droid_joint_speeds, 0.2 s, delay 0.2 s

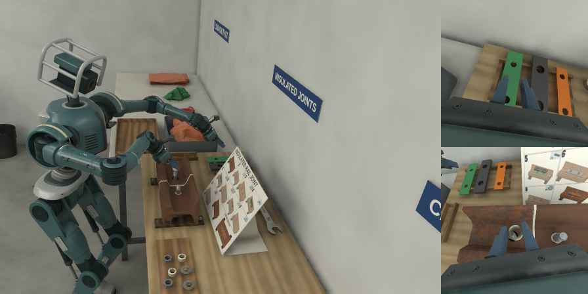R joints 90 17 -92 111 -129 67 66, 460 88 171, 54 42 -73, 61 -79 0, 28. L joints 63 68 -66 89 -137 58 57, 599 488 120, 65 30 -69, 43 -90 2, 26. Torso joints 396. Base. Camera 890 -1324 1018, -15 88 -45, 97 21 9

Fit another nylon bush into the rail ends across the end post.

[-0.04, -0.01, -0.03, 0.00, -0.06, -0.01, 0.03, 0.85, -0.01, 0.00, 0.00, 0.00, 0.00, -0.01, 0.00, 0.77, 0.002, 0.000, 0.000, 0.00]
